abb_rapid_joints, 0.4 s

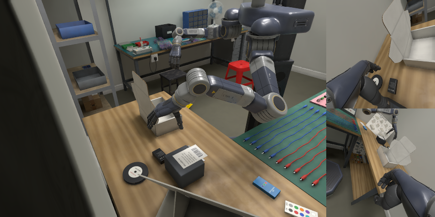R joints 76 76 -84 99 112 -74 -58, 418 -240 154, 2 8 -100, 23 97 8, 29, tips 15 25 124, 21 69 126, 4 68 125, -13 69 121, -28 71 109. L joints 75 64 -55 81 72 -80 -23, 509 450 174, 2 -4 -100, -96 27 -3, 96, tips 15 12 123, 21 -102 126, 4 -106 125, -13 -107 121, -28 -104 103. Torso joints 541. Base. Camera 490 1054 637, 4 -84 -54, -100 0 -7
T_ROB_R: MoveAbsJ [76.0,76.3,-84.4,99.0,111.9,-73.7,-58.1], vmax, fine, tool0;
T_ROB_R: g_MoveTo 28.5;
T_ROB_R: Set_thumb [14.9,25.1,124.3];
T_ROB_R: Set_index [20.6,69.0,125.5];
T_ROB_R: Set_middle [3.9,68.3,125.1];
T_ROB_R: Set_ring [-12.9,68.7,121.2];
T_ROB_R: Set_little [-27.8,70.7,109.2];
T_ROB_L: MoveAbsJ [75.0,63.7,-55.4,80.9,72.5,-80.5,-22.9], vmax, fine, tool0;
T_ROB_L: g_MoveTo 96.0;
T_ROB_L: Set_thumb [14.6,11.8,122.9];
T_ROB_L: Set_index [20.7,-101.6,125.5];
T_ROB_L: Set_middle [3.9,-106.4,125.5];
T_ROB_L: Set_ring [-12.6,-106.7,121.3];
T_ROB_L: Set_little [-28.2,-103.7,102.6];
Set_torso [540.5];
Set_base [0.0,0.0,0.0];

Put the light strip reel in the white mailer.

T_ROB_R: Set_thumb [15.6,24.4,124.3];
T_ROB_R: Set_index [20.7,69.0,125.6];
T_ROB_R: Set_middle [4.0,68.4,124.4];
T_ROB_R: Set_ring [-12.8,68.8,121.2];
T_ROB_R: Set_little [-27.9,70.0,109.2];
T_ROB_L: MoveAbsJ [69.8,63.2,-58.3,74.6,59.5,-71.4,-6.8], vmax, fine, tool0;
T_ROB_L: Set_thumb [14.7,11.9,122.9];
T_ROB_L: Set_index [20.9,-105.8,123.8];
T_ROB_L: Set_middle [3.9,-106.6,125.4];
T_ROB_L: Set_ring [-12.6,-106.9,121.3];
T_ROB_L: Set_little [-28.4,-104.6,102.1];
Set_base [0.0,0.1,0.0];
